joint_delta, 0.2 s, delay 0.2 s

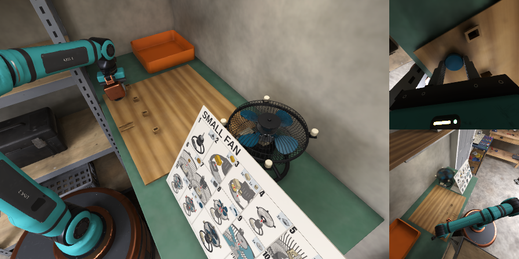R joints -42 -5 114 0 71 146, 459 352 23, 0 0 -100, 97 -24 0, 43. Base. Camera 385 -523 637, 31 59 -74, 86 -51 -5

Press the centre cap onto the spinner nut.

R514492477500532486490 B500500500
